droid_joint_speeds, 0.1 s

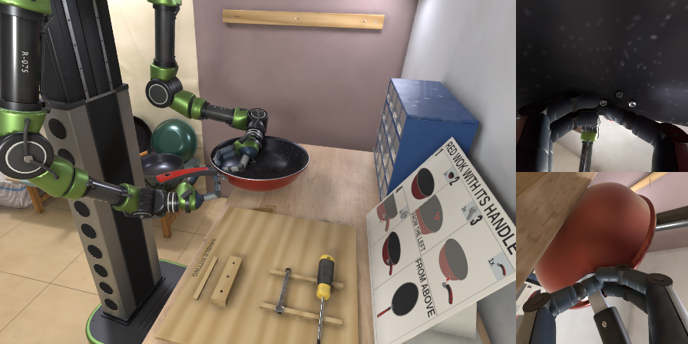R joints -66 -25 75 54 52 -86, 295 39 941, 49 77 40, -81 24 54, 0, tips 0 -7 130, 12 1 128, -12 8 131. L joints 8 -16 98 -106 84 -22, 300 42 954, -47 -79 -39, 86 -51 1, 7, tips 0 13 130, 12 -12 131, -12 -11 130. Torso joints 753. Base. Camera 699 -741 1439, -29 82 -49, 94 34 2

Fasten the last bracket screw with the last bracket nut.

[0.00, 0.00, 0.00, 0.00, 0.00, 0.00, 1.00, 0.000, 0.000, 0.000, 0.000, 0.000, 0.000, 0.000, 0.000, 0.000, -0.31, 0.02, 0.33, -1.21, 0.05, 1.83, 0.94, 0.000, 0.000, 0.000, 0.000, 0.000, 0.000, 0.000, 0.000, 0.000, 0.000, 0.000, 0.000, 0.00]
